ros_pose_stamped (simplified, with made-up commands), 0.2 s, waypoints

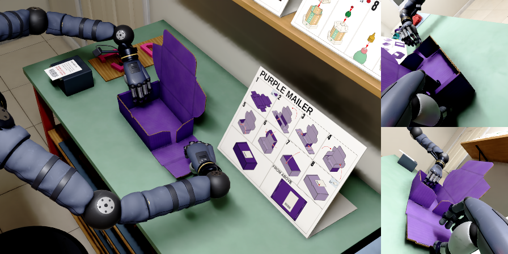R 584 -254 44, 10 56 -82, 15 81 57, 30, tips 13 22 125, 21 66 125, 4 66 125, -12 67 122, -27 69 109. L 551 114 30, 0 -5 -100, 3 100 -5, 3, tips 15 -39 123, 20 -57 125, 4 -57 124, -12 -56 120, -28 -55 109. Base. Camera 96 -1261 1182, 33 67 -67, 90 -44 -1
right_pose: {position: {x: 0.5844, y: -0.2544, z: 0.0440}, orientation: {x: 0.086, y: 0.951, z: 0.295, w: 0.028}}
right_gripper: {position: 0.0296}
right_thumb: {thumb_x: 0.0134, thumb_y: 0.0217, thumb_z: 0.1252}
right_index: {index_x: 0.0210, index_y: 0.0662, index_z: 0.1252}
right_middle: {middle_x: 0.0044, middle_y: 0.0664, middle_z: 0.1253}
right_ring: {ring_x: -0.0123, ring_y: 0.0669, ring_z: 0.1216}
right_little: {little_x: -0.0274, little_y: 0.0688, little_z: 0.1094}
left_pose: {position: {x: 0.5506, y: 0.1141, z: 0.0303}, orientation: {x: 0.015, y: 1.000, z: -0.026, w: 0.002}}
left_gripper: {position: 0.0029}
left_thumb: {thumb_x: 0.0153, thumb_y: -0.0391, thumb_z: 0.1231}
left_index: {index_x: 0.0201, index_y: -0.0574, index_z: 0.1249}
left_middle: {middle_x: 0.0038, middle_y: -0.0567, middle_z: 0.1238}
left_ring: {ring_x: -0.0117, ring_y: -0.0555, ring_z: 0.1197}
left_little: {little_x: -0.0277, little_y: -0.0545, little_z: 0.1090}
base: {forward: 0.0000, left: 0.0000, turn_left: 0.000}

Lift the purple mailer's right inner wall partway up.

right_pose: {position: {x: 0.5844, y: -0.2488, z: 0.0534}, orientation: {x: 0.086, y: 0.950, z: 0.298, w: 0.026}}
right_gripper: {position: 0.0138}
right_thumb: {thumb_x: 0.0179, thumb_y: 0.0333, thumb_z: 0.1232}
right_index: {index_x: 0.0210, index_y: 0.0661, index_z: 0.1251}
right_middle: {middle_x: 0.0039, middle_y: 0.0665, middle_z: 0.1252}
right_ring: {ring_x: -0.0124, ring_y: 0.0676, ring_z: 0.1216}
right_little: {little_x: -0.0275, little_y: 0.0690, little_z: 0.1094}
left_pose: {position: {x: 0.5508, y: 0.1149, z: 0.0221}, orientation: {x: 0.015, y: 1.000, z: -0.025, w: -0.001}}
left_gripper: {position: 0.0009}
left_thumb: {thumb_x: 0.0160, thumb_y: -0.0712, thumb_z: 0.1061}
left_index: {index_x: 0.0194, index_y: -0.0323, index_z: 0.1124}
left_middle: {middle_x: 0.0046, middle_y: -0.0493, middle_z: 0.1194}
left_ring: {ring_x: -0.0117, ring_y: -0.0516, ring_z: 0.1181}
left_little: {little_x: -0.0269, little_y: -0.0544, little_z: 0.1087}
base: {forward: 0.0000, left: 0.0000, turn_left: -0.001}
